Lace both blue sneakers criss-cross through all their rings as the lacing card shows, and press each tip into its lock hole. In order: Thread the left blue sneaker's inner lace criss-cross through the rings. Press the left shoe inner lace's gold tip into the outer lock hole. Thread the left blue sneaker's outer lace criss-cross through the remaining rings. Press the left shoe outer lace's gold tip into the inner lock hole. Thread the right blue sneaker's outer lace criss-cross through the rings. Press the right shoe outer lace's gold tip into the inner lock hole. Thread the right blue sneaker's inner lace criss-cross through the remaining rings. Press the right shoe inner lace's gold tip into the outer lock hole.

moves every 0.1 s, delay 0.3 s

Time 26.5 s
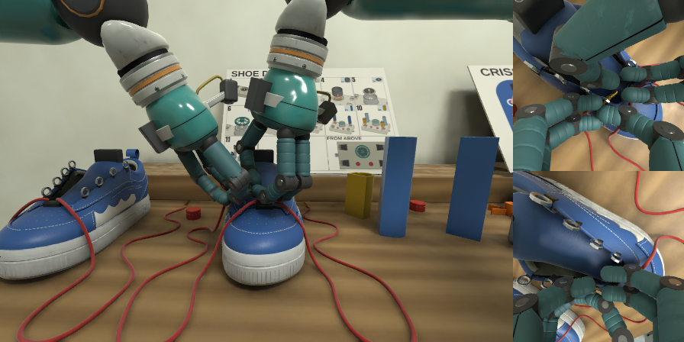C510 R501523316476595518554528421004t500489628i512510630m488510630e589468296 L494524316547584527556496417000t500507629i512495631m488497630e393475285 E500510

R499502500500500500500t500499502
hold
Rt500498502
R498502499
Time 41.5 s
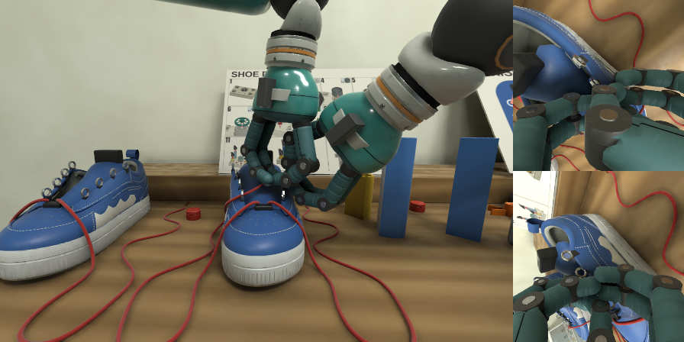C510 R513522323448564556544577453000t500494628i512504629m488506630e617475277 L507520321490599512568515428000t500506630i512496631m488497630e440458300 E500510

L501500500
Lm500501499
hold
Li500503498
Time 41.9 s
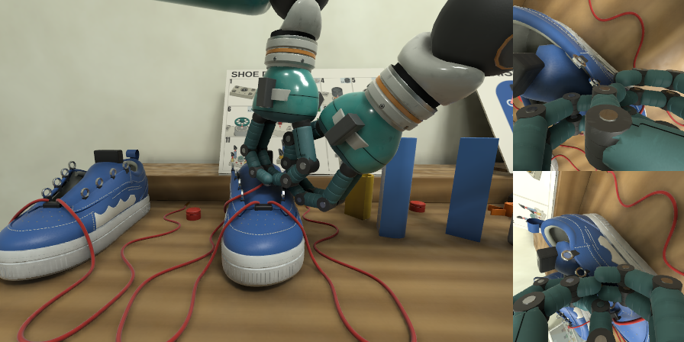C510 R513522323448564556544577453000t500494628i512504629m488506630e617475278 L506520321490599512568515428000t500506630i512496631m488497630e440458300 E500510

Lt500499499i500501499m500500499
Lt500502499i500498499m500496500
Lt500505500i500495500m500493501
Li500495500
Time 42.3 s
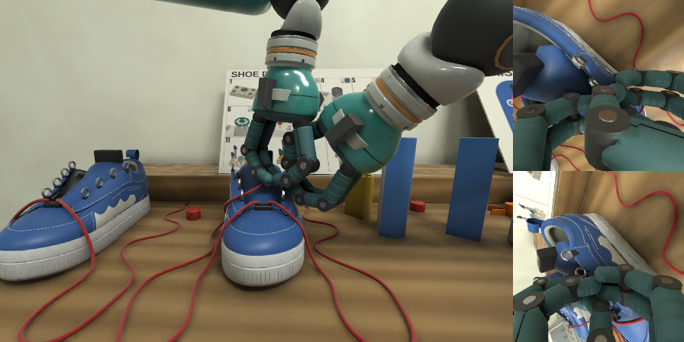C510 R513522323448564556544577453000t500494628i512504629m488506630e617475278 L507520321490599512568515428000t500506630i512496631m488497630e440458300 E500510

Lt500504500i500495500
Lt500503501i500498500m500498500
hold
Lt500502501
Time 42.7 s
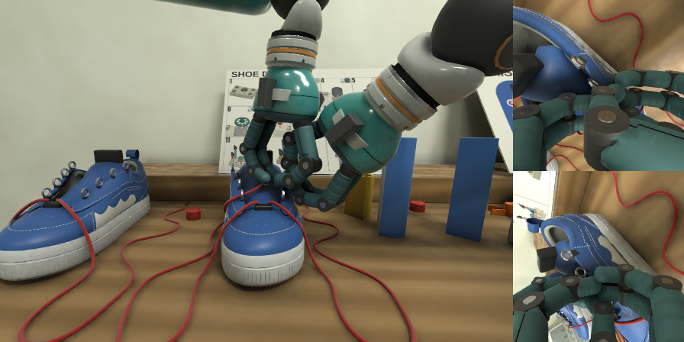C510 R513522323448564556544577453000t500494628i512504629m488506630e617475278 L507520321490599512568515428002t500510629i512491631m488491631e440458300 E500510

L498497499
L496493498t500504501i500498500m500497500
R499500501500501498500e496496504 L494491497502502498500t500504500i500496500m500496500
R500500500500503496500e493494507 L493493498505504496500t500502500
R500499500499504493500 L493496500509505494500
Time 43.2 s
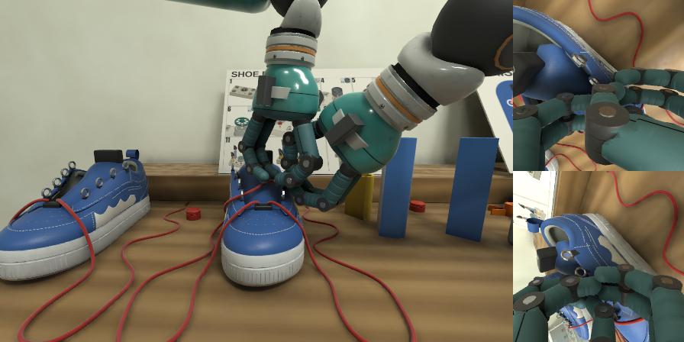C510 R513522323448564556544577453000t500494628i512504629m488506630e617475278 L506519321490599512568515428006t500513630i512490631m488490631e440457300 E500510

R500500500499505491500 L493498501511507493500
R500500500499506490500t500502499 L493498500512507492500
R500500499499506490500 L494499500512507492500
R500499500499506490500 L494499501512508492500
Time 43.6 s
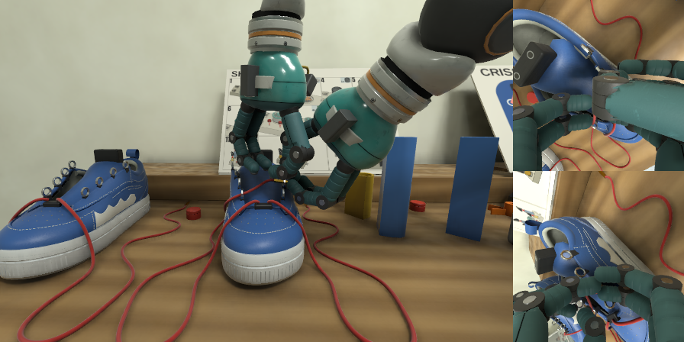C510 R513521323455568558548573451000t500494628i512504629m488506630e614473280 L504516321498598522564518425012t500515630i512486631m488486631e433455299 E500510

R500500500499506491500 L493499501512508492500
R500500499499506491500m500498499 L493499500512508492500
R500500499499506490500 L493499500512508492500
R500500499499506490500 L493499501512507491500
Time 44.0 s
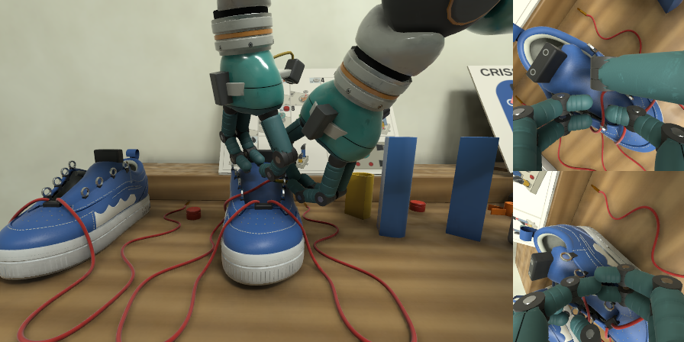C510 R514521323471574560553565446000t500494628i512504629m488506630e607471286 L501516321513591539558525422012t500515630i512486631m488486631e421456297 E500510

R500500500499506490500 L494499501512507492500
R500500500499504493500 L496499500508505495500
hold
hold
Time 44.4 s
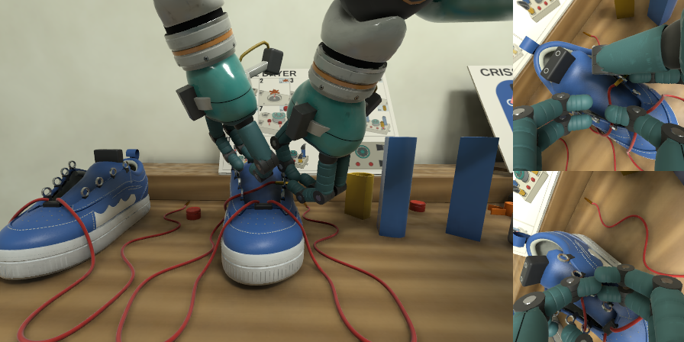C510 R514522322487578561557556440000t500494628i512504629m488506630e597469292 L499515322529580553552533421012t500515630i512486631m488486631e410459294 E500510

L500500500500500500500
hold
R501500500
R505501499
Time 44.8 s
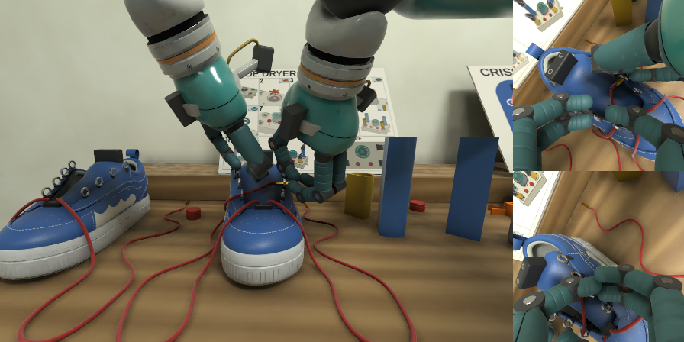C510 R514522322492579560558553438000t500494628i512504629m488506630e593468294 L498514322533577556551535421012t500515630i512486631m488486631e405461292 E500510

R508501498
R509501498
R508500498
R505498498m500498500e505494497
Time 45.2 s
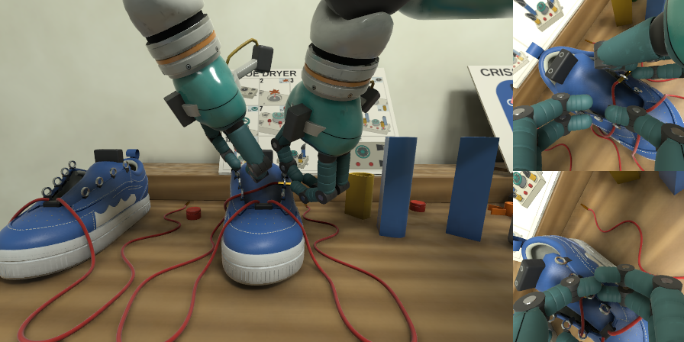C510 R516522322492579561558553438000t500494628i512504629m488505630e594468294 L498515322533576556551535421012t500515630i512486631m488486631e405461292 E500510

R502496498
hold
hold
hold
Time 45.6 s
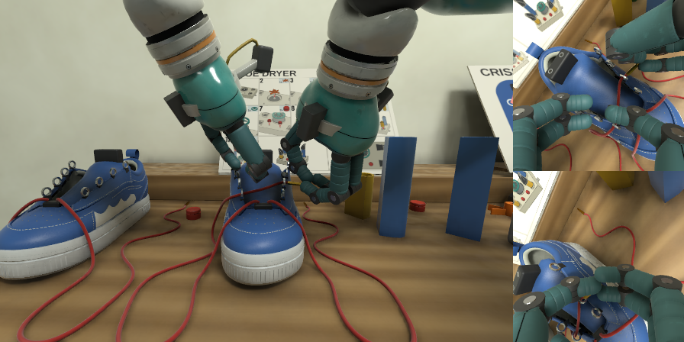C510 R519521321492579561558553438000t500494629i512504629m488505630e598467292 L498515322533576556551535421012t500515630i512486631m488486631e405461292 E500510

hold
hold
hold
hold
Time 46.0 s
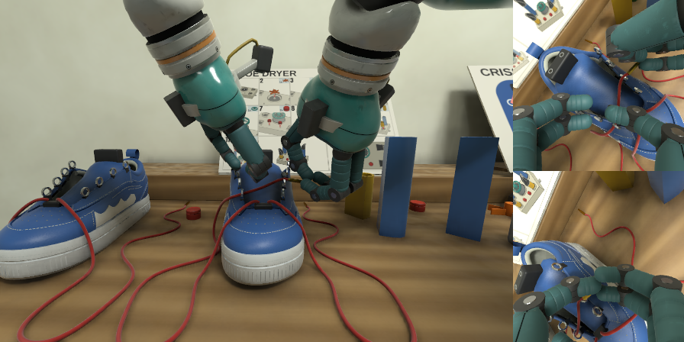C510 R519521321492579561558553438000t500494629i512504629m488505630e598466292 L498514322533576556551535421012t500515630i512486631m488486631e405461292 E500510

hold
R502501500
R503502501
R503503501
R503502501
